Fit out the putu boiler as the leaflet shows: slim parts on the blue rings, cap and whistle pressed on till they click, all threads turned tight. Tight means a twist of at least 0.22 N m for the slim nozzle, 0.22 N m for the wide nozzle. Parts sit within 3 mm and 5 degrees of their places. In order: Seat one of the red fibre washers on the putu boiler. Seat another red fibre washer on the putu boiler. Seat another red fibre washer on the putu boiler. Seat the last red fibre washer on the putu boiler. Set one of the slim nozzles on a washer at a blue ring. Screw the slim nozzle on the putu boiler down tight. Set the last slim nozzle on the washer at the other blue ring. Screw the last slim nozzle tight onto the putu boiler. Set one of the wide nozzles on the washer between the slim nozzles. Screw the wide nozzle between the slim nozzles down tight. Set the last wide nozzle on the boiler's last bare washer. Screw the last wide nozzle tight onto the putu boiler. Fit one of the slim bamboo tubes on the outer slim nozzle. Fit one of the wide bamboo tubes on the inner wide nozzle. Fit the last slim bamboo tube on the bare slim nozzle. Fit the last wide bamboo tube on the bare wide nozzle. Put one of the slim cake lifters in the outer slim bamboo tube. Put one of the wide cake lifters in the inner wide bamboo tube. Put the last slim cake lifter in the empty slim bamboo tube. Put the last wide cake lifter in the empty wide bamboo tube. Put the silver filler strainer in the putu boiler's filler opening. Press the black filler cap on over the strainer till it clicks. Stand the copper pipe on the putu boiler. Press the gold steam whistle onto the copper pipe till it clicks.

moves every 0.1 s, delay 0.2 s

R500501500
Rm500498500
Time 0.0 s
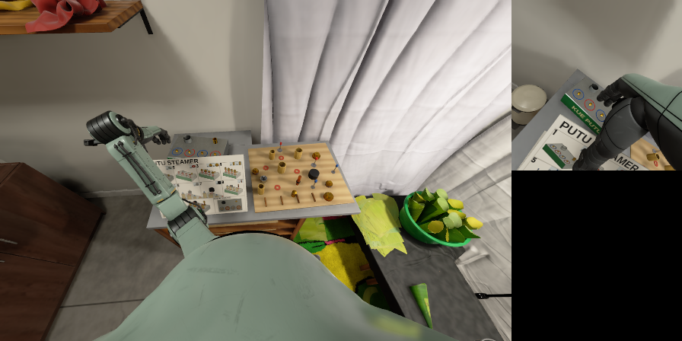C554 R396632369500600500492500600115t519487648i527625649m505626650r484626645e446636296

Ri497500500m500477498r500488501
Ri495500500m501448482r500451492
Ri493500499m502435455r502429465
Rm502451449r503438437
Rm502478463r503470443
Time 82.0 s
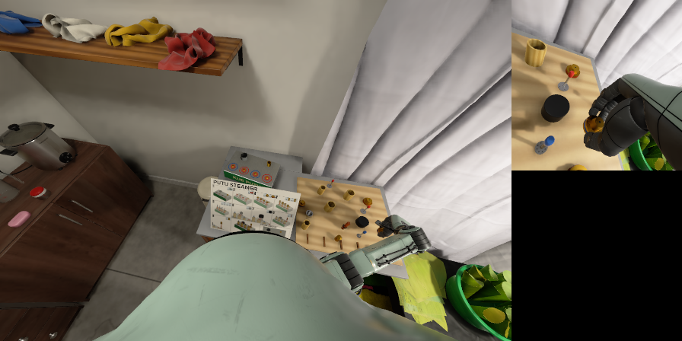C554 R656710321501600500568500573030t520531648i531579650m508581650r487552567e563647266

R464492525500490501500
R460495528500489501500
R457496530500488501500
R456496530500488501500
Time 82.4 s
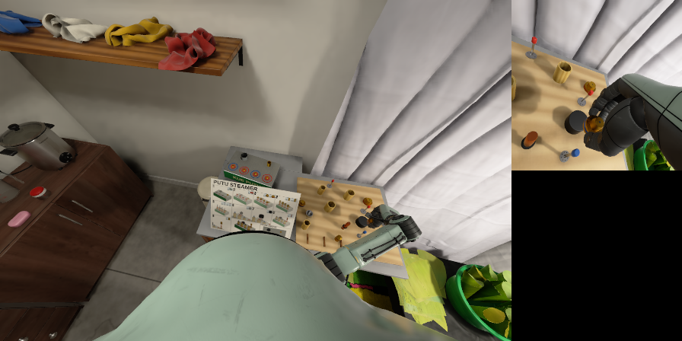C554 R643705330501600500560500580030t520531648i531579650m508581650r487552567e556651267

R456497529501488501500
R456497529501488501500
R455497529500488501500t500518495i498491497
R456497529500488501500
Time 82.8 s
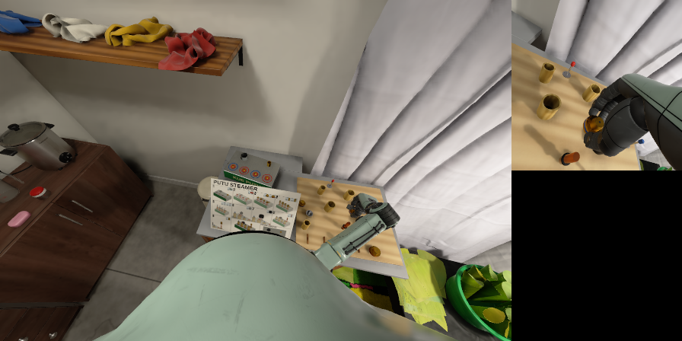C554 R620701344501600500542499591030t520531648i531579650m508581650r487552567e544657269

R455497528500488501500
R455496528500488501500
R455497527500488501500
R455497527500489501500
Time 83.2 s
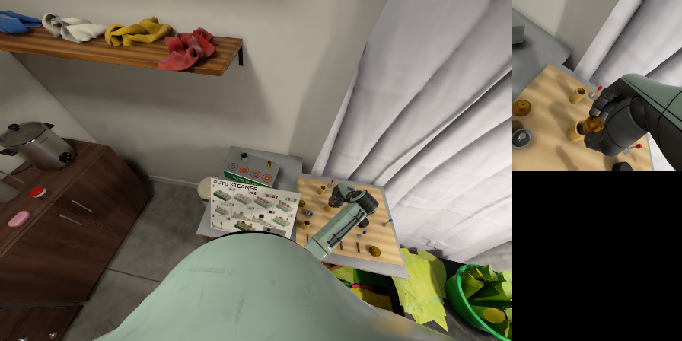C554 R602699354501600500527500596030t519531648i530579650m508581650r487552567e538658270

R455498527501489501500
R454499527501488501500
R454500526500488501500
R454500526500488501500
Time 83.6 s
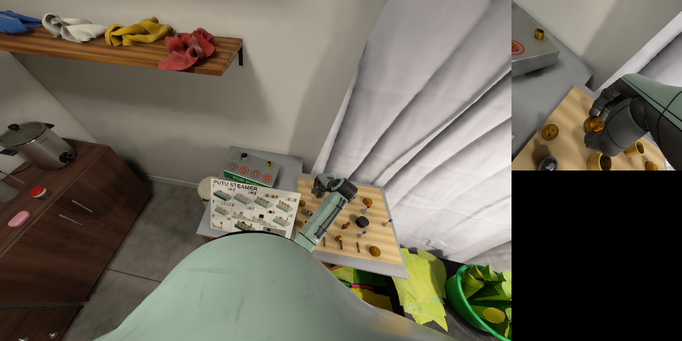C554 R578697367501600500508500600030t519530648i530579650m508581650r487552567e531660273

R454501526500488501500
R453502525500489501500
R453502525501489501500
R454502525501488501500
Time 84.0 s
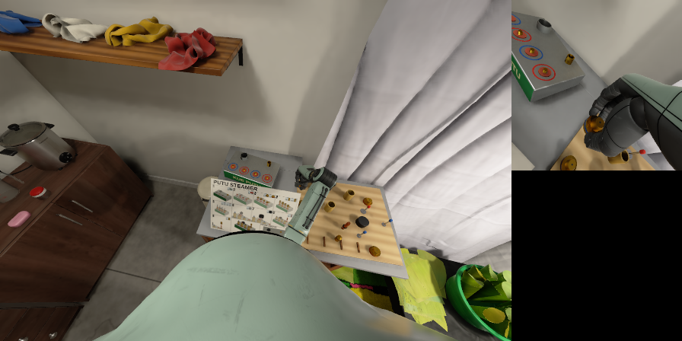C554 R556697378501600499489501599030t519530648i530579650m508581650r487552567e526659278

R454503525500488501500
R453504524500488501500
R453504524500489501500
R453503523501489501500
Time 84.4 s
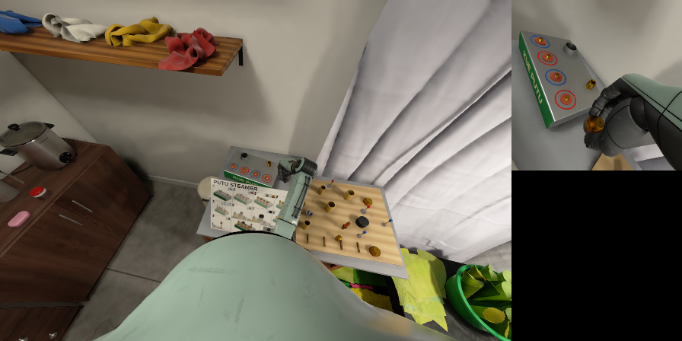C553 R537697388500600500474500597030t519530648i530579650m508581650r487552567e523658283

R452503523501488500500
R452504523501488500500
R453505523500489501500
R453505522500489501500
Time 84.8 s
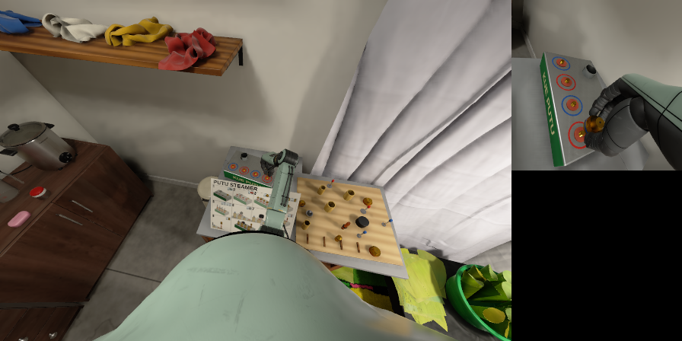C553 R513698399501600500455501589030t519530648i530579650m508581650r487552567e517654293

R452507522501488501500
R452510522501488501500
R454512521501489500500
R456513519501489500500
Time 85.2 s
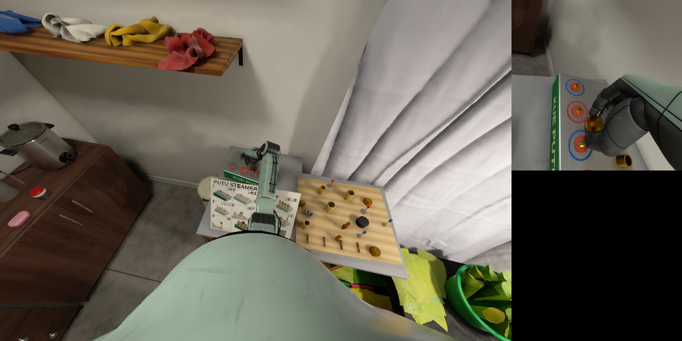C554 R490701408500600499439501580030t519530648i530579650m508581650r487552567e511647304

R462513516501491501500
R470511514501493501500
R479509510500495501500
R488506506500497501500
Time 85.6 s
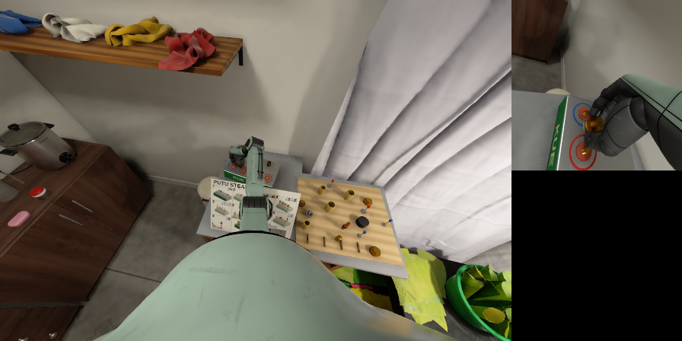C554 R472706416500600500428501569030t519530648i530579650m508581650r487552567e504638315

R496503503501498500500
hold
R502501500
hold
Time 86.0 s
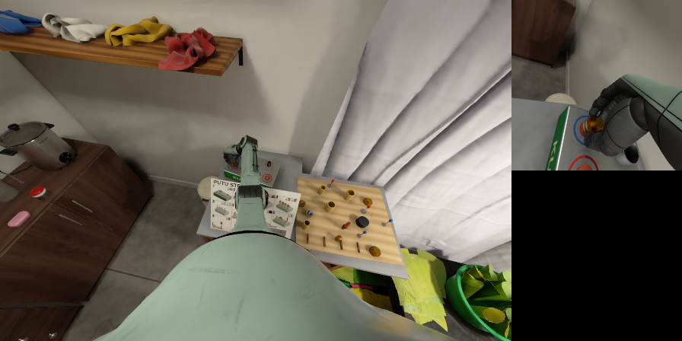C554 R466708418500600500425500566030t519530648i530579650m508581650r487552567e503635318

hold
R501503501
R500506500
R500507500
